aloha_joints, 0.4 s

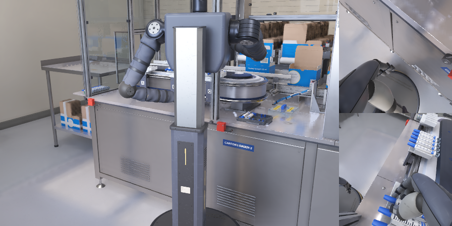R joints 66 6 -62 66 82 -86 -14, 517 60 1061, -39 -14 -91, 24 94 -25, 4, tips 15 33 124, 16 61 125, 6 43 74, -10 40 66, -22 39 60. L joints -23 26 -36 112 4 -60 106, 239 81 765, -8 -69 -72, -51 -59 62, 96, tips 15 12 123, 21 -106 124, 4 -106 125, -13 -107 122, -28 -104 102. Torso joints 834. Base. Camera -1548 -453 1416, 90 34 -28, 35 -93 -2
[-0.410, 0.452, -0.632, 1.954, 0.062, -1.045, 1.850, 1.00, 0.015, 0.012, 0.123, 0.021, -0.106, 0.124, 0.004, -0.106, 0.125, -0.013, -0.107, 0.122, -0.028, -0.104, 0.102, 1.148, 0.107, -1.074, 1.161, 1.428, -1.505, -0.250, 0.04, 0.015, 0.033, 0.124, 0.016, 0.061, 0.125, 0.006, 0.043, 0.074, -0.010, 0.040, 0.066, -0.022, 0.039, 0.060, 0.834, 0.000, 0.000, 0.000]

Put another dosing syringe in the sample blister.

[-0.409, 0.452, -0.632, 1.954, 0.062, -1.045, 1.850, 1.00, 0.015, 0.012, 0.123, 0.021, -0.106, 0.124, 0.004, -0.106, 0.125, -0.013, -0.107, 0.122, -0.028, -0.104, 0.102, 1.148, 0.107, -1.074, 1.161, 1.428, -1.505, -0.250, 0.00, 0.015, 0.037, 0.124, 0.017, 0.056, 0.125, 0.006, 0.044, 0.074, -0.010, 0.040, 0.066, -0.021, 0.039, 0.059, 0.834, 0.000, 0.000, 0.000]
